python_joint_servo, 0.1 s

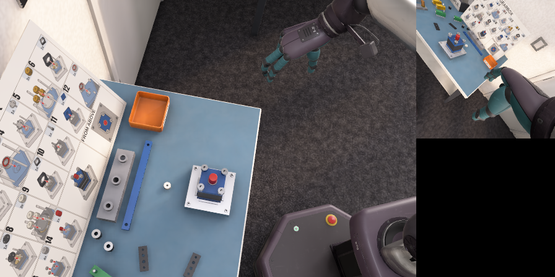R joints 85 18 4 88 37 71 -91, 235 -430 196, 0 0 -100, 100 -3 0, 91, tips 15 -7 124, 24 97 126, 6 101 125, -10 40 68, -21 38 61. Torso joints 609. Base. Camera 584 14 925, -15 -40 -91, -97 24 6
arm.servo_j([1.488, 0.312, 0.070, 1.529, 0.650, 1.245, -1.585])
arm.gripper.move(0.091)
arm.move_thumb(0.015, -0.007, 0.124)
arm.move_index(0.024, 0.097, 0.126)
arm.move_middle(0.006, 0.101, 0.125)
arm.move_ring(-0.010, 0.040, 0.068)
arm.move_little(-0.021, 0.038, 0.061)
torso.move(0.609)
base.move(0.000, 0.000, 0.000)

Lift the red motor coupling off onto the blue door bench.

arm.servo_j([1.358, 0.145, 0.065, 1.734, 0.623, 0.943, -1.214])
arm.gripper.move(0.072)
arm.move_thumb(0.015, 0.005, 0.124)
arm.move_index(0.024, 0.086, 0.125)
arm.move_middle(0.006, 0.089, 0.125)
arm.move_ring(-0.010, 0.040, 0.066)
arm.move_little(-0.021, 0.039, 0.060)
